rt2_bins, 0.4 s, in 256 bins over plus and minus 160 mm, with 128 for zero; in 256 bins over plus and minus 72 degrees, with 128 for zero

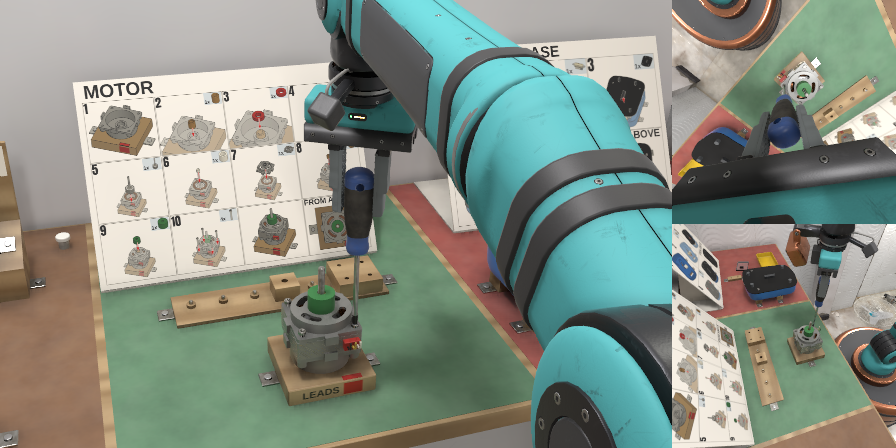R 478 -120 254, 0 0 -100, 66 75 0, 33. Camera -180 280 655, 76 -43 -49, -48 -88 2

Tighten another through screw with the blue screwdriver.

0 130 128 128 127 128 45 253
